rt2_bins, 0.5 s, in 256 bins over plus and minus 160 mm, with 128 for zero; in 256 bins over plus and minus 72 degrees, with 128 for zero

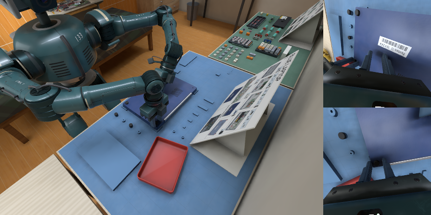R 514 67 39, 0 0 -100, -2 100 0, 30. L 423 178 47, 1 -57 -82, 0 82 -57, 28. Base. Camera 806 -214 594, -44 48 -76, 76 65 -3

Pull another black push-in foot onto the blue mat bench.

0 128 128 128 128 128 128 251 128 128 128 128 128 128 186 128 128 128
